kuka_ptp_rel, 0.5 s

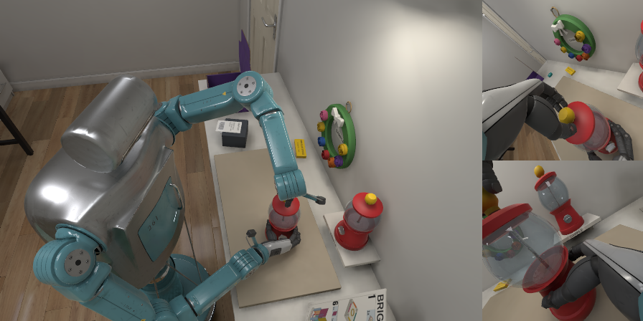R joints 37 6 -59 80 34 -21 81, 481 170 82, -10 95 -31, 99 7 -13, 81, tips 16 0 125, 21 93 126, 4 99 125. L joints 125 13 -124 88 109 -103 161, 480 178 251, 0 0 -100, 17 -98 0, 37, tips 15 -21 124, 21 -73 125, 4 -73 125. Torso joints 328. Base. Camera 499 -402 1051, -19 64 -75, 96 29 0

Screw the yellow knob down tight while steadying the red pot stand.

R: PTP_REL {A1 0.04, A2 0.01, A3 -0.03, A4 -0.06, A5 0.07, A6 0.05, A7 -0.01}
R: GRIP(66.5)
L: PTP_REL {A1 -0.06, A2 -0.06, A3 0.00, A4 -0.24, A5 0.15, A6 -0.09, A7 0.15}
L: GRIP(19.1)
L: SET_thumb({thumb_x 0.1, thumb_y -8.0, thumb_z 0.3})
L: SET_index({index_x 0.0, index_y 6.8, index_z 0.0})
L: SET_middle({middle_x 0.0, middle_y 6.9, middle_z 0.0})
